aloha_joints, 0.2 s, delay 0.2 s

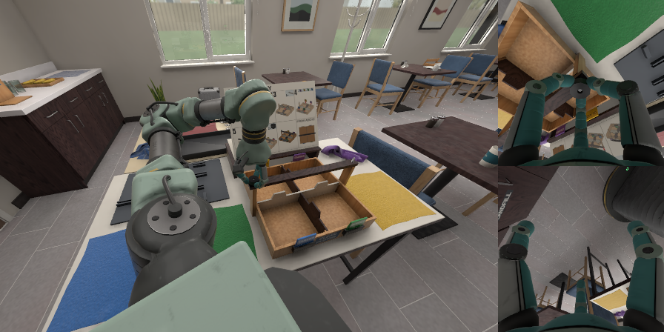R joints -3 126 4 120 -83 87 92, 335 -406 241, 0 0 -100, 0 100 0, 142, tips 0 -82 147, 71 41 147, -71 41 147. L joints 76 86 -53 138 -123 134 158, 275 380 178, 0 0 -100, -89 45 0, 24, tips 0 18 144, 19 -9 145, -18 -11 145. Torso joints 353. Base. Head 58 40. Camera 69 72 548, 40 65 -64, 85 -53 0
[1.321, 1.495, -0.927, 2.409, -2.148, 2.337, 2.760, 0.17, 0.000, 0.018, 0.144, 0.019, -0.009, 0.145, -0.018, -0.011, 0.145, -0.047, 2.199, 0.076, 2.100, -1.450, 1.524, 1.610, 1.00, 0.000, -0.082, 0.147, 0.071, 0.041, 0.147, -0.071, 0.041, 0.147, 0.353, 0.000, 0.000, 0.000, 1.012, 0.699]

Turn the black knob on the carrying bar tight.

[1.338, 1.494, -0.942, 2.405, -2.150, 2.343, 2.328, 0.06, 0.000, -0.002, 0.132, -0.012, 0.006, 0.123, 0.013, 0.007, 0.122, -0.047, 2.198, 0.076, 2.100, -1.450, 1.524, 1.610, 1.00, 0.000, -0.082, 0.147, 0.071, 0.041, 0.147, -0.071, 0.041, 0.147, 0.353, 0.000, 0.000, 0.000, 1.012, 0.699]
